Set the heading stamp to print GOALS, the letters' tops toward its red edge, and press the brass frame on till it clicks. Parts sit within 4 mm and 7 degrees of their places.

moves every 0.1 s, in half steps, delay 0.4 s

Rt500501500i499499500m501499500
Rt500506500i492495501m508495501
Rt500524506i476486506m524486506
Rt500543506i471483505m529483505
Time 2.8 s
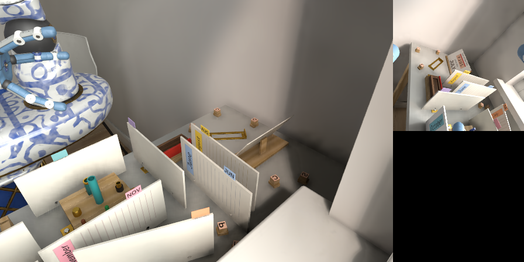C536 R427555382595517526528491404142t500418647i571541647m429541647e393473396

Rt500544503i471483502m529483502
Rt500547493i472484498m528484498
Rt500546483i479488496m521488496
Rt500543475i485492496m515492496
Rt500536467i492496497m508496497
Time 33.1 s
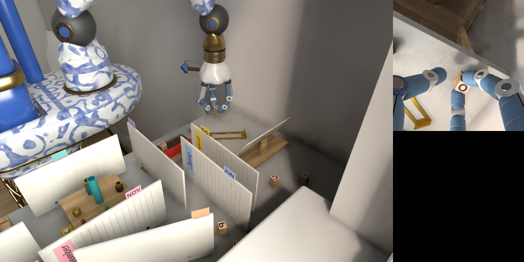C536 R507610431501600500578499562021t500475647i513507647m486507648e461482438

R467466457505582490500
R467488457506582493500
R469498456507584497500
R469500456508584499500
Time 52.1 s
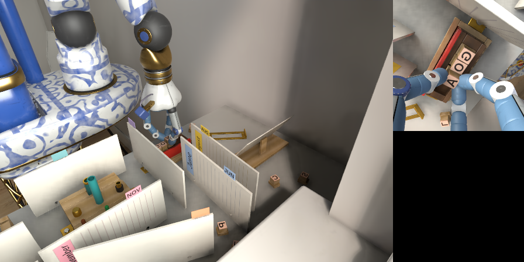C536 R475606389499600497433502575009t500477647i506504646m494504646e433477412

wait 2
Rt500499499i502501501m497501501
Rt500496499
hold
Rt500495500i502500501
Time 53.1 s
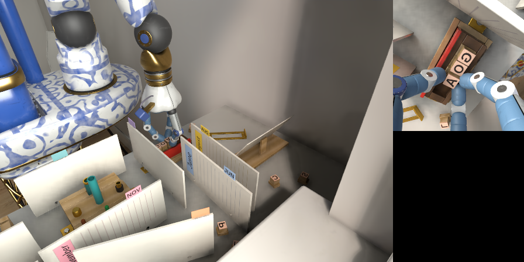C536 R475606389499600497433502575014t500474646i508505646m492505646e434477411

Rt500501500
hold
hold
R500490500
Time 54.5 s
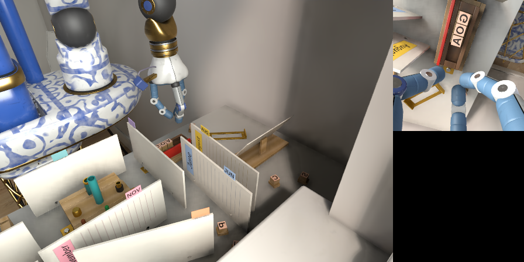C536 R482593398505600495459506591015t500473647i509505646m491505647e429471425

R515524524469522508500
R506514511481510505500
R503504503
hold
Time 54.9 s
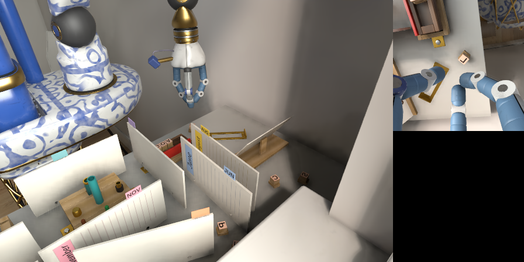C536 R491595415501599485506515599015t500473647i509505646m491505647e437472431

hold
Rt500502500i503501500m497501500
hold
Rm497502500
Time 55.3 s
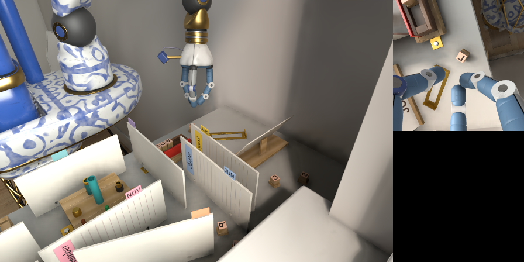C536 R493598418495596471515529594015t500473647i509505646m491505647e446475434

Ri502502500m498502500
Ri502502500m498502500
Ri502502500m497502500
Ri503501500
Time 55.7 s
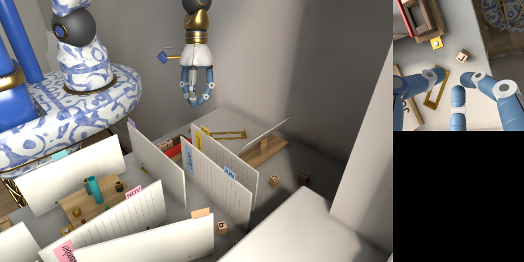C536 R493598418495596471515529594017t500475647i510506646m490506646e445475434

Ri503501500m497501500
Ri503501500m497501500
Ri503502500m497501500
Ri503502500m497502500
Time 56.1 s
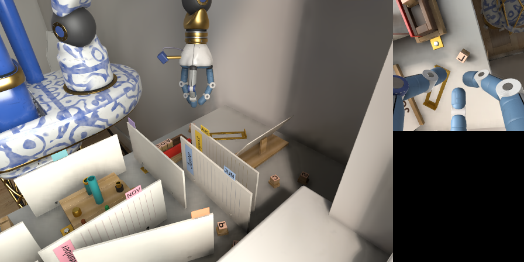C536 R493598418495596471515529594021t500475647i513508646m487508646e445475434

Ri503502500m497502500
Ri503502500m497502500
R498504501
R493510498
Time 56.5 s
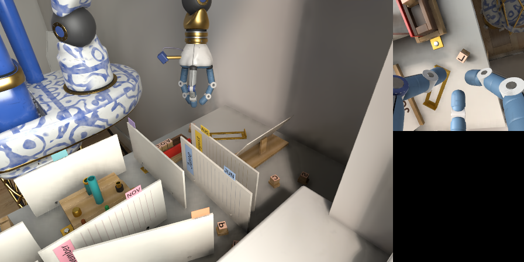C536 R493598418495596471515529594025t500475647i516509646m484509646e445475434

R489522493500498500500
R486534490
R488532492e518512487
R496520495
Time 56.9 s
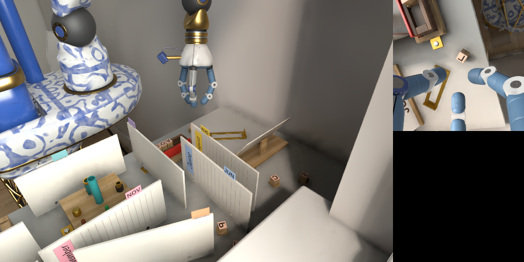C536 R493598418495596471515529594030t500475647i519511646m481511646e446475434

R497508497
hold
hold
hold
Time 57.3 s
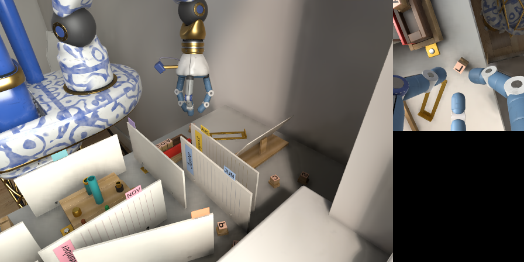C536 R491604417495596471514529595031t500475647i520511646m480511646e449476432

R500512494
R499526485
R500532483498498501500
R498530484
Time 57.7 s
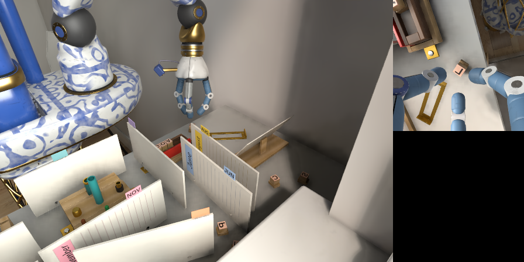C536 R490605416495596472514529595031t500475647i520511646m480511646e449477431

R498522488
R499514492
R499508496
hold
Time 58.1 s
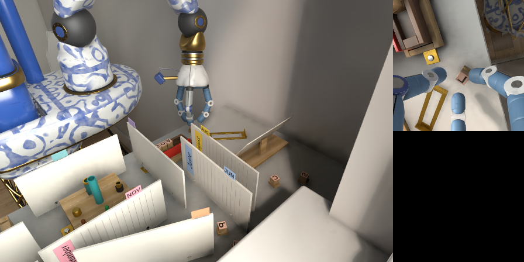C536 R490611413495596471513529595031t500475647i520511646m480511646e453479430

hold
hold
Ri497499501m503499501
hold
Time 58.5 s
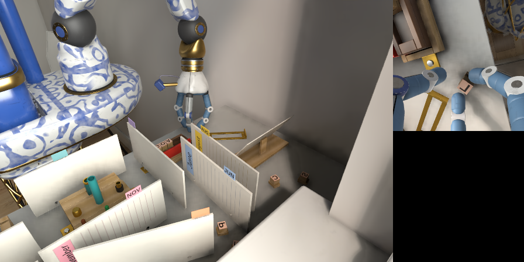C536 R490614412495596471513529595031t500475647i520511646m480511646e456481429

hold
Ri498498500m502498500
Ri497498500m503498500
Ri497498500m503498500
Ri497498500m503498500
Ri496498499m504498499
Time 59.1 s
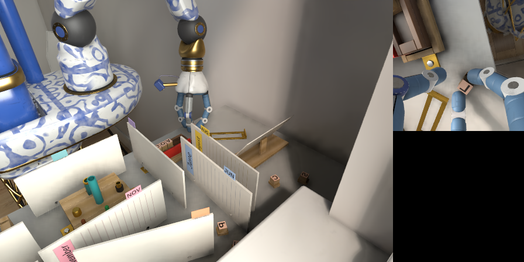C536 R490614412495596471513530595028t500475647i517510647m483510647e456481429

Ri496497499m504498499
Ri495498498m505498498
Ri494498498m506498498
Ri493499497
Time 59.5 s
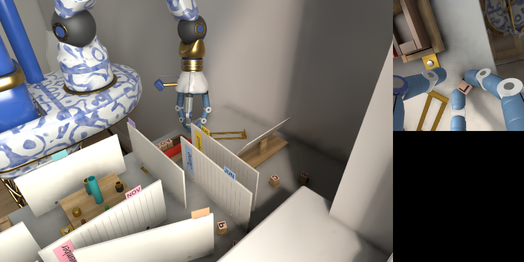C536 R490614412495596471513530595023t500475647i515508648m485508648e456481429

R500498500m507499497
R500490500i492500497m508500497
R500478500501502497500i492501497m508501497
R497452499506512493500
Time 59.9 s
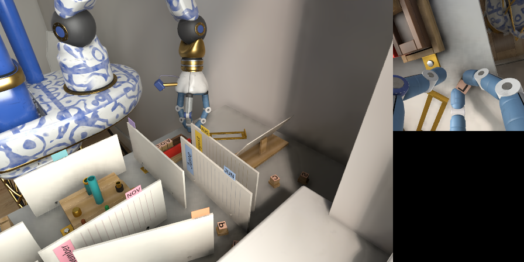C536 R490614412495596471513530595021t500475647i514507647m486507647e456481429

R496430495511524489500
R495430491515544484500
R494446489516560479500
R493470488518570480500
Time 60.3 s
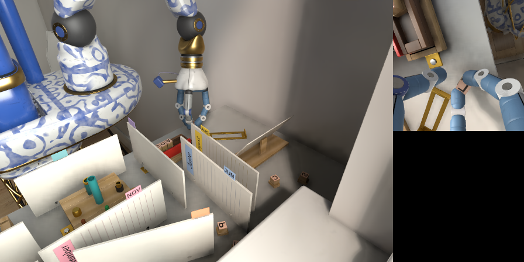C536 R490610412496596472515529595021t500475647i513507647m486508647e454480429

R493488488519576482500
R494498485518578485500
R493500488517576487500
R491500488514576491500
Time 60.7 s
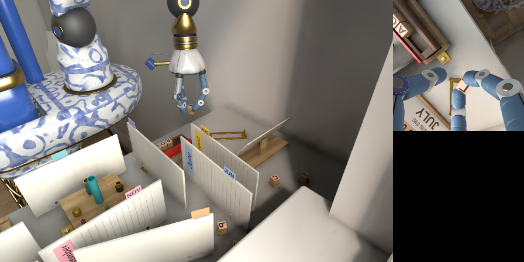C536 R489597410501598482552515584022t500475647i513508647m486508647e439473431

R491500488512578493500
R493500488509578496500
R493500488507578497500
R493500488506576498500
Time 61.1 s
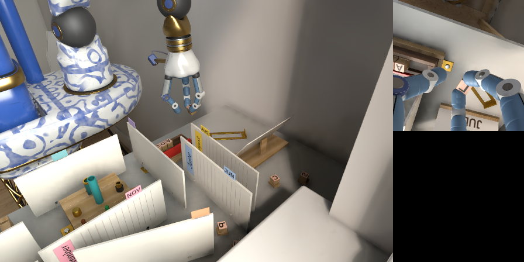C536 R487596408505600494591498542022t500475647i513508647m486508647e435472430

R493500488504576499500
R494500489504578499500e497500499
R494500489504578499500
R491500488504578499500
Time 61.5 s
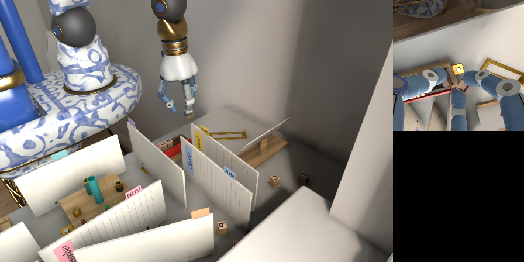C536 R486596405506600498598494484022t500475647i513508647m486508647e435472430

R491500488503576497500
R493498488505578496500
R493498488507578495500
R491500488509578495500
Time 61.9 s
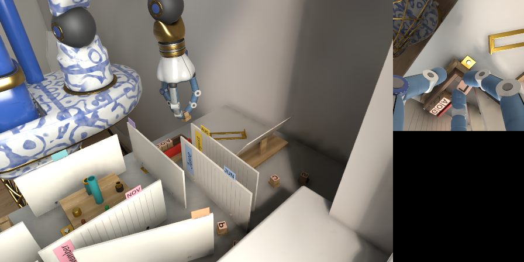C536 R484596402505600498573495431022t500475647i513508647m486508647e435472430

R491500488512578493500
R491500488516576492500
R491500488521576492500
R491500488525576493500
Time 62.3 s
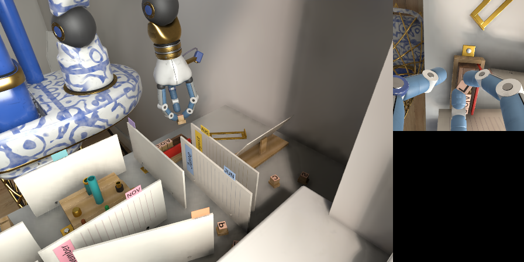C536 R483596400507600498522497402022t500475647i513508647m486508647e435472431

R493500488526572495500
R493500488526564496500
R494500489525552497500
R495506493516532498500
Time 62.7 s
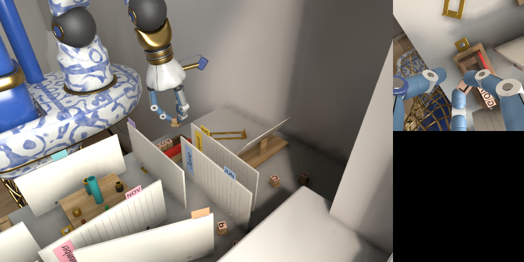C536 R481596398514599506464511407022t500475647i513508647m486508647e434472429

R497510497509516496500
R500506500504506499500
R500502500
R501500502500500500500
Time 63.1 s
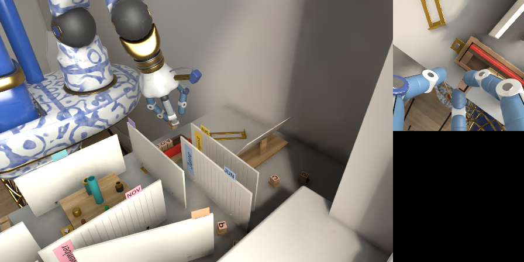C536 R480596396521596517429527435022t500475647i513508647m486508647e434473426

R500500500
hold
hold
R503504490500496500500e503504484
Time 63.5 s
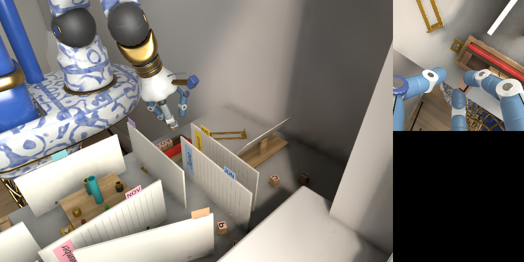C536 R480598395523596518426529439022t500475647i513508647m486508647e435473424

R506508481
R507510478500498500500
R507508485
R503510490
R500512496
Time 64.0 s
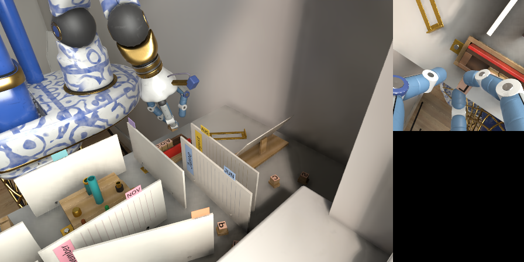C536 R480598395522596519427529439022t500475647i513508647m486508647e436474422

R502514499
R502516499
R496512495
R491506493
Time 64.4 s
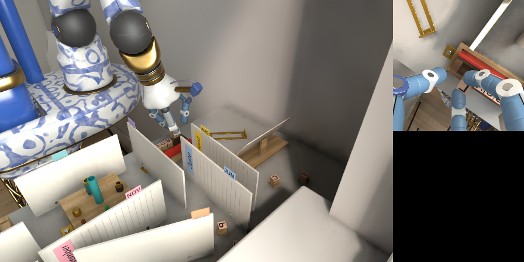C536 R481600391522596519427529438022t500475647i513508647m486508647e438475419

R494502496
R500504500
R501508504
R500508504
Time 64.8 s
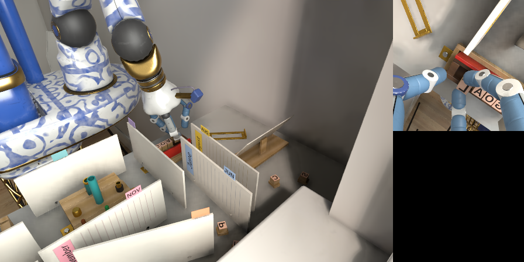C536 R481603391522596519427529438022t500475647i513508647m486508647e440477417

R498508501
R500506500
R502504499
hold
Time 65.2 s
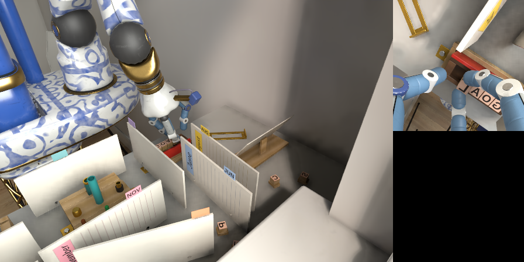C536 R480605390522596519427529438022t500475647i513508647m486508647e440477416

hold
hold
Rt500495500i503501500m497501500
hold
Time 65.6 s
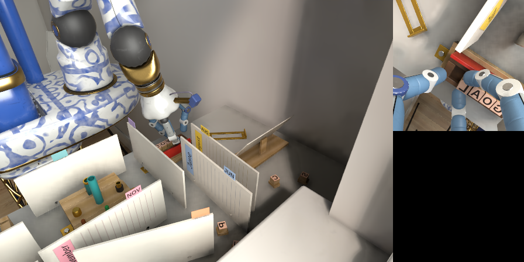C536 R480606390522596519427529438022t500475647i513508647m486508647e441478415

Rt500495500i502502500m498502500
Rt500494500i502502499m498502499
Rt500494500i502502499m498502499
Rt500494500i503501500m497501500
Rt500494500i503501500m497501500
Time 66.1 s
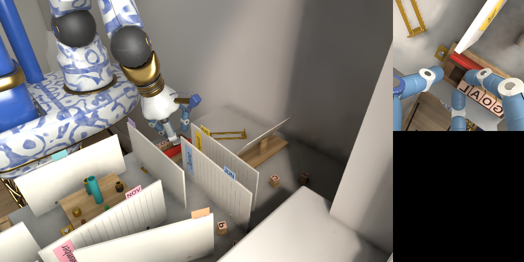C536 R480606390522596519427529438027t500471647i515509647m484509647e441478415

Rt500493500
Rt500493500
Rt500494500
hold
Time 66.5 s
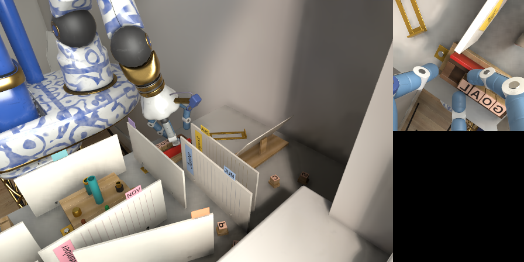C536 R480606390522596519427529438036t500464647i518511646m482511647e441478415

Ri501500500
R500498500
R500492500
R500480500
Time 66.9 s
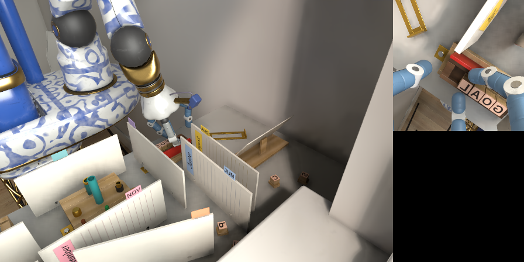C536 R480606390522596519427529438044t500456647i519511646m480511647e441478415

R500450500
R500420500
R507398497493498503500
R524392491484498504500
R552410478472498500500
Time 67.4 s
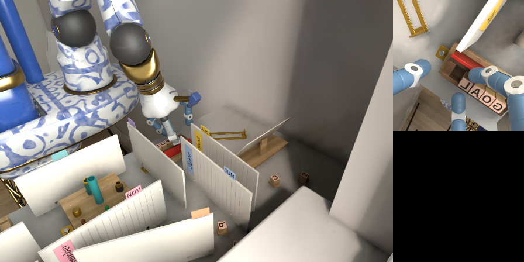C536 R480604390522596519427529438044t500455647i520511646m480511647e440477416

R576436465462498491500
R596466455455498478500
R605488450453496466500
R609500448457492461500
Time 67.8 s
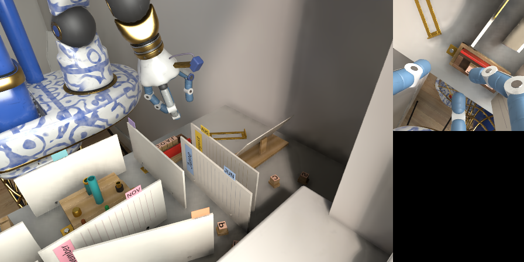C536 R483584389521597513427525436044t500455647i520511646m480511647e430471429

R608508446464492462500
R609526444480492480500
R614548444497490499500e595554428
R622580450515488518500e625586423
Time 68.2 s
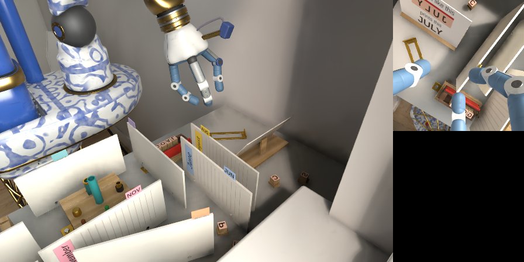C536 R503575379535592484432514428045t500455647i520511646m480511647e430470433

R620602455528486530500e644622422
R601602468533486537500e631640429
R576588480533488537500e606650436
R546564491525492527500
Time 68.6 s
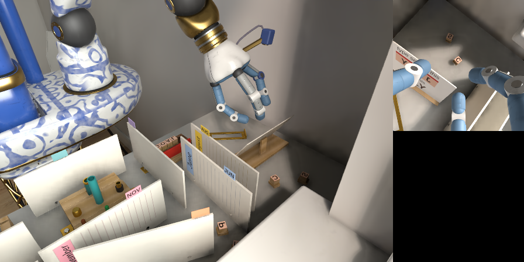C536 R527580367549583475439513422045t500455647i520511646m480511647e445477422

R523540498516496515500
R506516500507500506500
R500504500503500501500
hold
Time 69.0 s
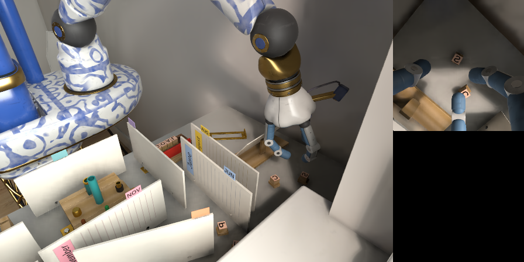C536 R548600361527596500442516420045t500455647i520511646m480511647e473506407

R500500500
hold
R505510502
R510522505
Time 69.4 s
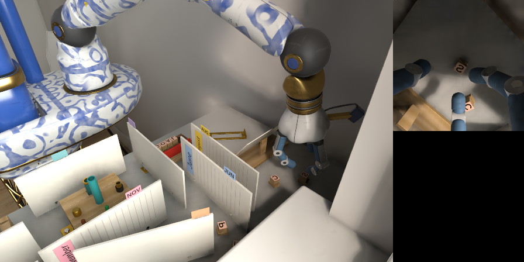C536 R551606361519598508442517420045t500455647i520511646m480511647e478517403

R513530506
R514532508
R511528507
R508518503
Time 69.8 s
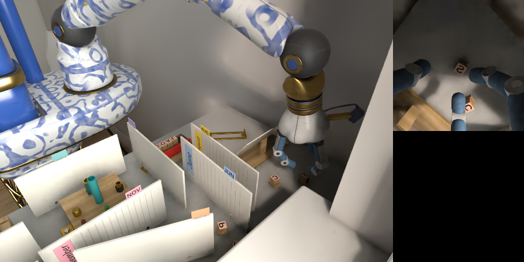C536 R551606361519598508442518420045t500455647i520511646m480511647e478518403

R503510501
hold
hold
Ri497499500m503498500
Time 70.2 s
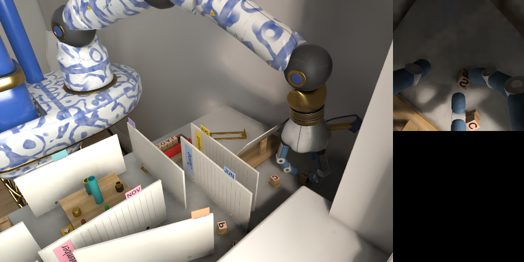C536 R554613362519598508442518420045t500455647i520511646m480511647e481523403

hold
hold
Ri497499501m503499501
Ri498498500m503499500
Ri498498500m503499500
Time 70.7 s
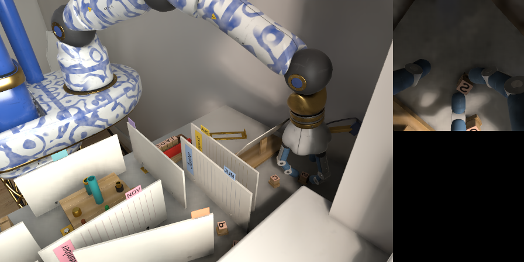C536 R554614362519598508442518420044t500455647i520511646m481511647e481524403

Ri497498500m503498500
Rm503498500
Ri497499500m503498499
Ri497499500m504497499
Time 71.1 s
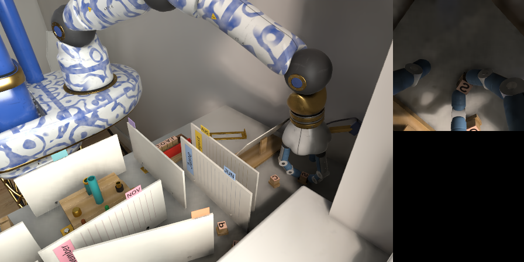C536 R554614362519598508442518420038t500455647i516509647m485509647e481524403

Ri496499500m505498499
Ri495499499m505498498
R500498500i493499498m506499498
R501492502m506500498
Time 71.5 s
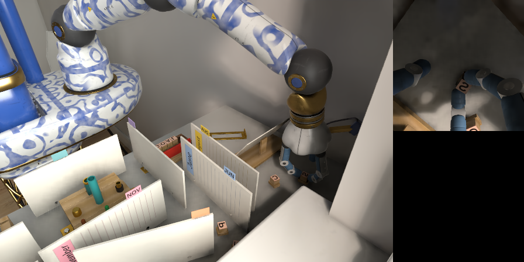C536 R554614362519598508442518420036t500455647i515508648m486508647e481524403

R501480502497500499500m506501498
R494450502493500492500
R487422505485502482500
R466404513475506473500
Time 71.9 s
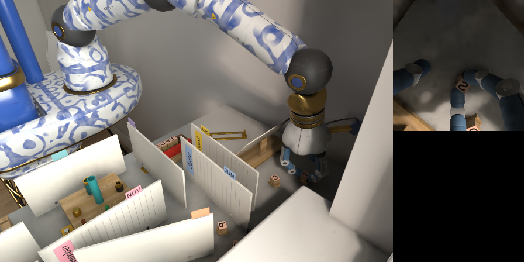C536 R554614362519598508442518420035t500455647i514508648m487506647e481524403

R448402522469508464500
R426406530466510461500
R397416539467512463500
R381434547475512473500
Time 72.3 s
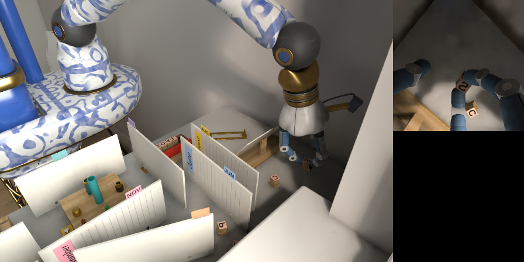C536 R553601363529596499443516419035t500455647i514508648m487507648e477512407

R375462547489512487500
R387488545504508505500
R399498538517506523500e454476554
R408500535526506535500
